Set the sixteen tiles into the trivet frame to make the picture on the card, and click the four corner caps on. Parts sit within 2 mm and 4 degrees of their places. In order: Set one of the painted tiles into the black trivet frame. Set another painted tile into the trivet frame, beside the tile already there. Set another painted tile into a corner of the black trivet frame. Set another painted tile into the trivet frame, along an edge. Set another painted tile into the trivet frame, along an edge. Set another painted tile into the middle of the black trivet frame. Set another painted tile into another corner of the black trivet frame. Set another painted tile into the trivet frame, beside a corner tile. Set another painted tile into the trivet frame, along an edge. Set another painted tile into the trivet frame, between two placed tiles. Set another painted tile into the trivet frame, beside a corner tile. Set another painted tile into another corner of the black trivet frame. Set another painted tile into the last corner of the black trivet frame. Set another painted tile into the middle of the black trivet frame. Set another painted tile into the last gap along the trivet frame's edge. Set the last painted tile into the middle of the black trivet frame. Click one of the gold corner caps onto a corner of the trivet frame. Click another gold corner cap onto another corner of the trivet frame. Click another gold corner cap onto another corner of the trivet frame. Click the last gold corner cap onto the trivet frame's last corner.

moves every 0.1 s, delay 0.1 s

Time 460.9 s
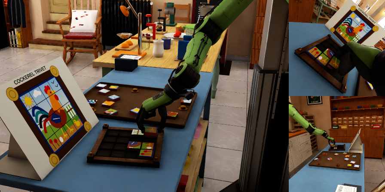C521 R506633509492600500401492493040t515518624i524574625m506572625r490542556e561561576

R504500494
hold
hold
R501500500500500500500 B501500499
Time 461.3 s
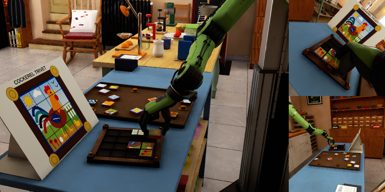C521 R509633504496600501400496495040t515518624i524574625m506572625r490542556e564563571

Rt502512498m500495498r500501500 B504500491
B507500481
B509500476
B506500484
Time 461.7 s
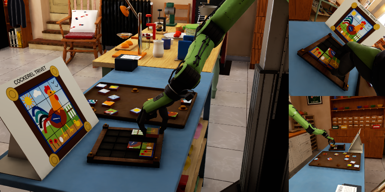C521 R506633507496600501400496498040t515518624i524574625m506572625r490543556e563563572

hold
hold
R501498501
R500499500
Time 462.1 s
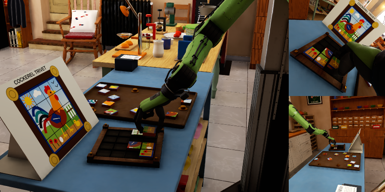C521 R505633509496600501400496500040t515518624i524574625m506572625r490543556e562563573

hold
hold
hold
hold
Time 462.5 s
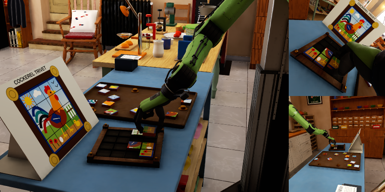C521 R505633509496600501400496500040t515518624i524574625m506572625r490543556e562563573

R501504501
R501509501499500499500
R500512500
R500513500499500498500
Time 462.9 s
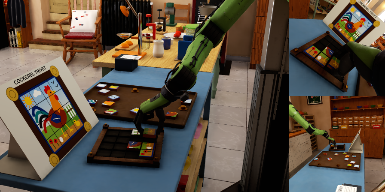C521 R505635510496600501400496500040t515518624i524574625m506572625r490543556e563563573

R500513500
R501512500499499498500
R500508500
R500505500
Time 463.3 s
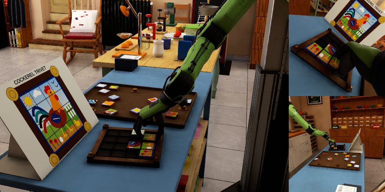C521 R505641509499600499400499499040t515518624i524574625m506572625r490543556e564564570

R500502500
hold
R500501501
hold
Rt501509499i500495499m500496499
Rt500503500i500498500m500498500
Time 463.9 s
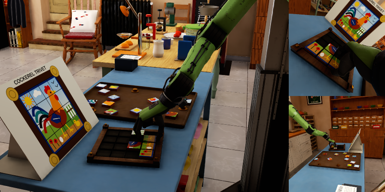C521 R505642509500600499400500499040t515518624i524574625m506573625r490543556e565564569

Rt500499500i500501500m500501500
R500502501t500498500i500502500m500502500
Rt500496500i500503500m500503500
R500500502t501494500i500504500m500504500
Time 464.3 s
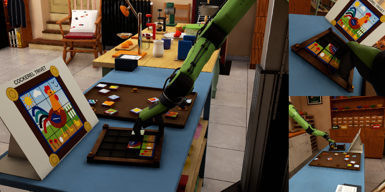C521 R505642509500600499400500499043t514518624i524577626m506575625r490543556e565564569

R499496502t501491501i500506500m500507500r500498504
R499482502501501503500t501490501i500504500r500499505
R500469503501500505500t500496500i500502500r500499505
R501474508501493506500t500501500m500501500r500499506
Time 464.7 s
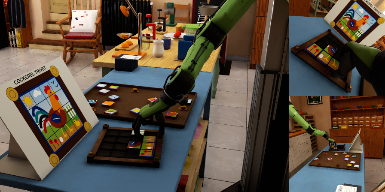C521 R505637509497600500400497500057t515510625i524582626m506582625r490542560e564564571

R504488514500486506500
R510496520500478505500r500499504
R517497524501472505500
R524497527502469503500
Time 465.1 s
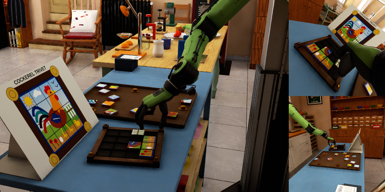C521 R507632516489599499404489476056t515511624i524582626m506582625r490540565e560560586

R530498528502468501500
R534500529504468499500
R536501531505469497500
R537503533506470495500
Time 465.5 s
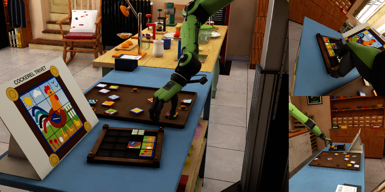C521 R520631527488599498425490434056t515511624i524582626m506582625r490540566e553547605

R537504536506470493500
R535504541507470491500
R533505545507472490500
R527504542507478491500
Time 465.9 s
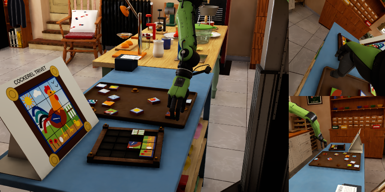C521 R535632543498600505460503408056t515512624i524582626m506582625r490540566e547531612

R519503534506485493500
R509501519503492495500
R502500507501497498500
R500499501
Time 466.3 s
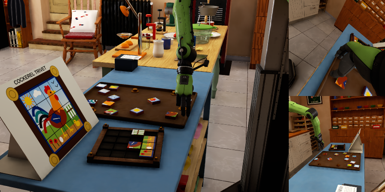C521 R543634555505599511479512403056t515511624i524582626m506582625r490540566e544522613

hold
B499500500
B492500499
B479500498
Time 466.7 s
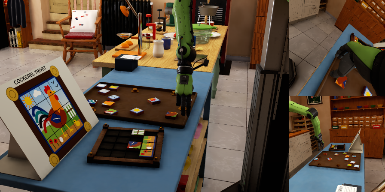C521 R543634555505599511479512403056t515512624i524582626m506582625r490540566e544522613

B463500497
B451500496
B443500495
B440500495
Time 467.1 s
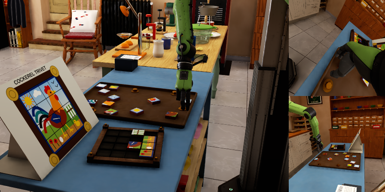C521 R544634573506599511478512403056t515512624i524582626m506582625r490540566e546521628

B442500495
B449500495
B460500496
B473500497
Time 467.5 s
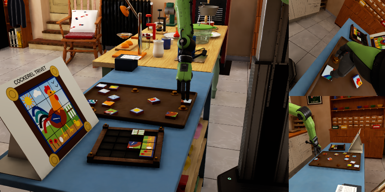C521 R547633598506599511477512404056t515511624i524582626m506582625r490540566e550522653

hold
hold
hold
hold
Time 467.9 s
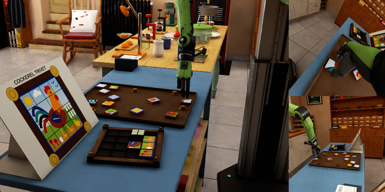C521 R548634603506599511476512404056t515511624i524582626m506582625r490540566e551522661

hold
hold
R501508501496498502500
R501516500493496503500
